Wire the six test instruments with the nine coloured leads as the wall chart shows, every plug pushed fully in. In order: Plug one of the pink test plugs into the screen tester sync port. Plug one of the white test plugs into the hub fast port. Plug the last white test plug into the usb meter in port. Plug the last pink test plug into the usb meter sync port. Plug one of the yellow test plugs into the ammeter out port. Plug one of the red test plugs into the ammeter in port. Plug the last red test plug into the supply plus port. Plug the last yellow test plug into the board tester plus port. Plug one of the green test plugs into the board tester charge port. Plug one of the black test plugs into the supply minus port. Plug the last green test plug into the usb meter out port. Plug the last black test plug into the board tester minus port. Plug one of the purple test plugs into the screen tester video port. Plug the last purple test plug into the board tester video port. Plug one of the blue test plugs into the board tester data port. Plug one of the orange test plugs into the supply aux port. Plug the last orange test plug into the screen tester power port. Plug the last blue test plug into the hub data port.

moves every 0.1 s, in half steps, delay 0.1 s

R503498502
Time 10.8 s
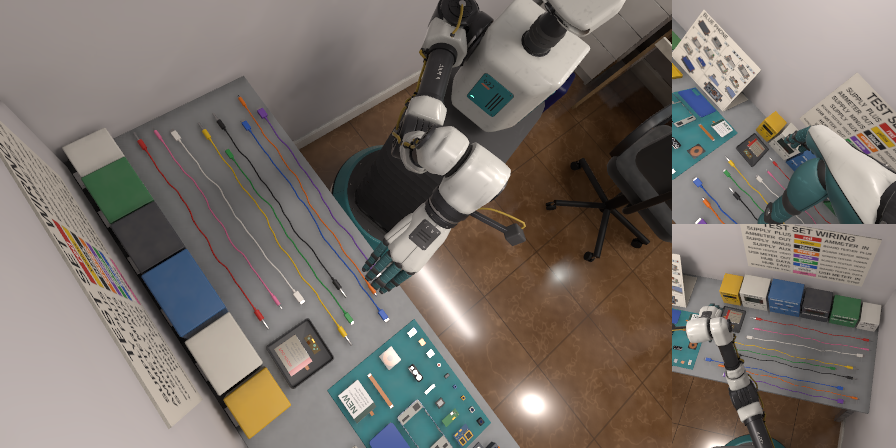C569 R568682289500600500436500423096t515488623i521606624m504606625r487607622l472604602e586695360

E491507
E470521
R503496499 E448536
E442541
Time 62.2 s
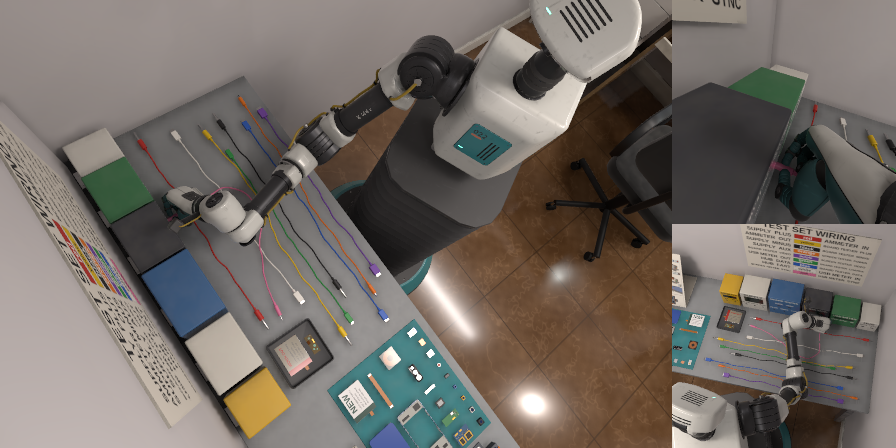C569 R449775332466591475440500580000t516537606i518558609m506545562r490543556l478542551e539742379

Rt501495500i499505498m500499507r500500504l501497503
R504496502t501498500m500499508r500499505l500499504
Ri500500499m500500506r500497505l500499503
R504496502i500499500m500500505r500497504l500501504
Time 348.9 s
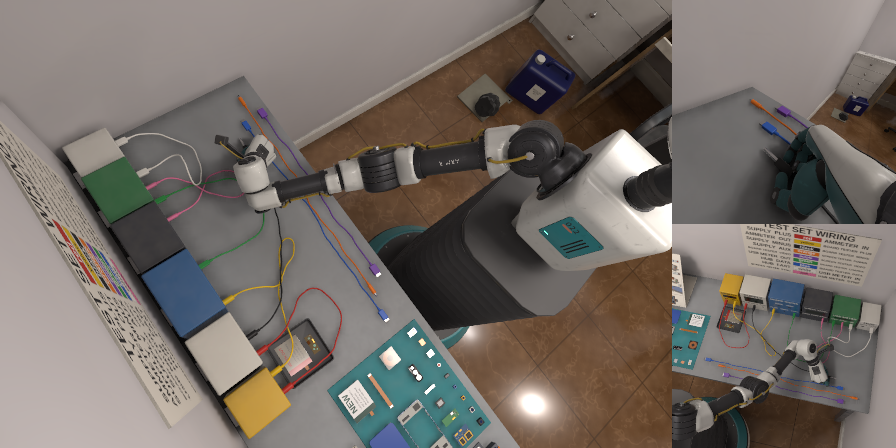C569 R492784389465590524556500583005t518532606i518561608m507543574r490540566l479539559e574724354

Rt500501499i500497498
Rt501508495i502492494m500500497r500500497l500500498
Rt502515492i503486491l501500497
Ri502487493m500500497r500500497
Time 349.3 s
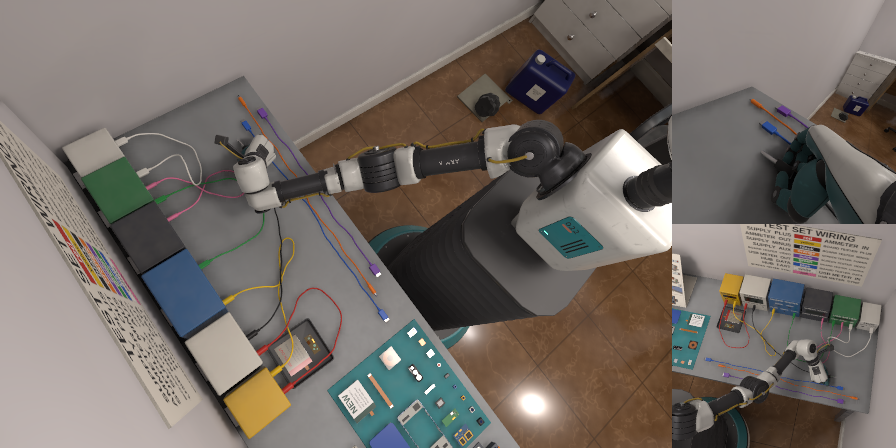C569 R492785389465590524556500583002t518534605i519558606m507543572r490540564l479539558e574724354

Rt501510497i501490496m500500497r500500497l501501497
Rt501506499i499492497m500500497r500500497
Rt501505499m500500497r500500497l500500498
Rt502506498m500500497r500500497l500500498
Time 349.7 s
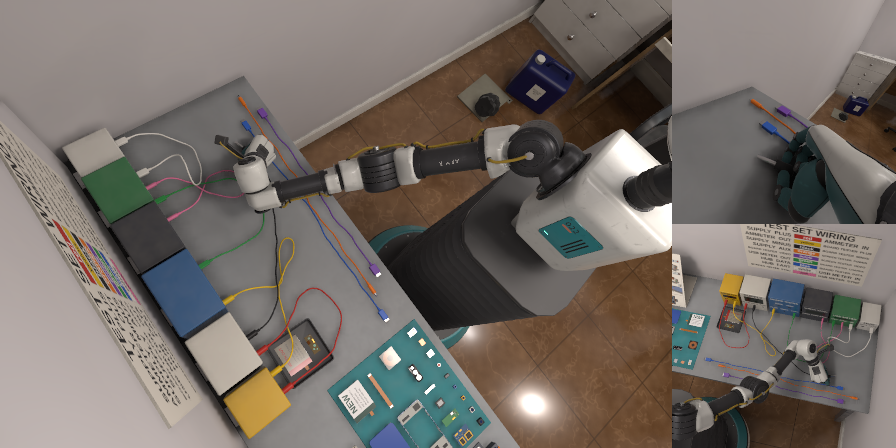C569 R492784389465590524556500583001t517535605i519558608m507543568r491540561l479540555e574724354

Rt502509496i501490495m500500497l500500498
R504492499t502512494i502488493m500500497r500501498l500501498
R506464491t502514493i503486492m500500497r499501498l500501498
R506430479t502512494i503487492m500501498
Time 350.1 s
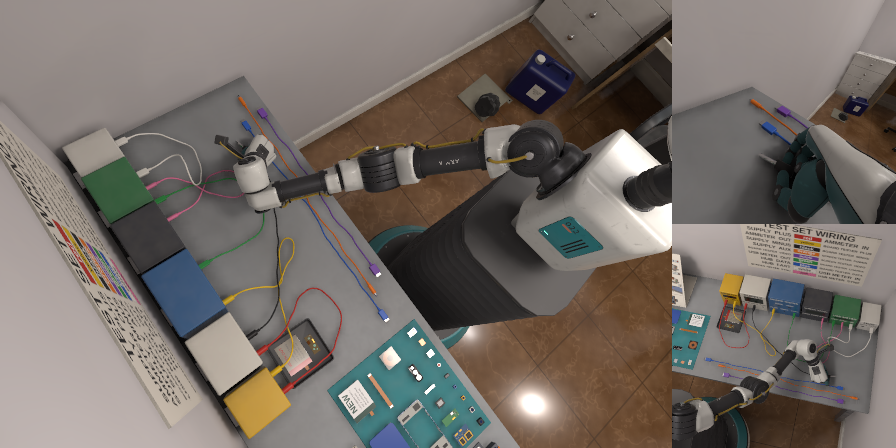C569 R492784388465591524556500583001t518535605i518558608m507544565r491541558l479540552e574725355

R507414455500490500500t502508497i502491495m500501498r500501498l500501498
R509422435500478500500m500501499l500501499
R511450423500468500500t502510496i502490494r500502499
R510474418498462500500t502512494i502488493
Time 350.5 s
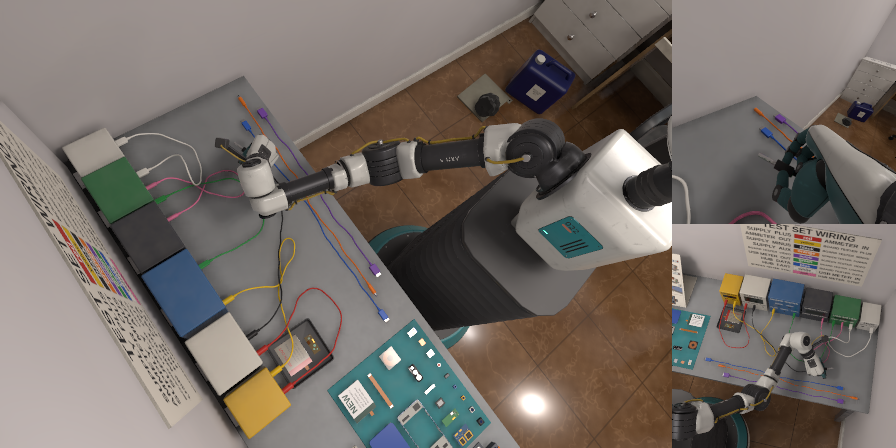C569 R493769379462590521547500588001t518534606i519558608m507545563r490542556l478542551e577728361

R511492416498460498500t503514493i503486492
R508496418500458500500t502512493i503487492
R508498418500458500500t502508497i502492495m500501499
R508498418500460500500t501506498i501493496
